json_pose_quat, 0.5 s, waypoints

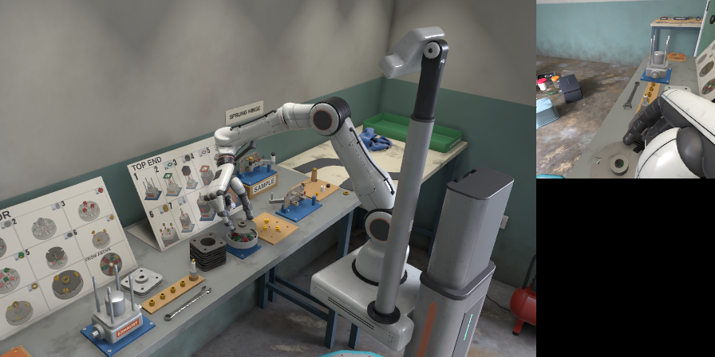R 454 240 107, -57 -12 -81, -20 98 -1, 43, tips 22 23 177, 21 111 178, 9 64 89, -14 61 79, -31 60 72. Base. Camera -522 1084 875, 64 -63 -43, -68 -73 5
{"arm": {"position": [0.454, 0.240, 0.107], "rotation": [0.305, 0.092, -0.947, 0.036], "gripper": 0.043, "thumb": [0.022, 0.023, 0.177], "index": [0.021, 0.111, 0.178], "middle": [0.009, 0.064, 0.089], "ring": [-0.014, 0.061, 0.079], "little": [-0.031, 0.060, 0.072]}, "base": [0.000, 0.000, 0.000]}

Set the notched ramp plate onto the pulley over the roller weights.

{"arm": {"position": [0.454, 0.240, 0.104], "rotation": [0.309, 0.094, -0.946, 0.038], "gripper": 0.028, "thumb": [0.024, 0.057, 0.169], "index": [0.025, 0.078, 0.171], "ring": [-0.014, 0.061, 0.080]}}
